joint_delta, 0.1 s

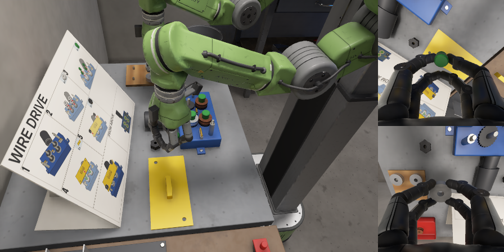R joints -18 0 40 79 106 163 32, 483 -70 126, 1 -1 -100, -3 100 -1, 16, tips 20 -15 144, 18 16 145, -18 14 144, -18 -16 145. L joints 6 -22 70 63 122 145 61, 463 238 126, 0 0 -100, -56 83 0, 13, tips 19 14 145, 18 -14 145, -18 -5 144, -18 5 144. Torso joints 815. Base. Camera 498 650 635, -13 -66 -74, -99 13 6

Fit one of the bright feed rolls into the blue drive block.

R423431566501486520552485t498527485i501458472m501462475r501542472 L500500499500501499501487t500473485i501541472m500536472r500464472 B500500500
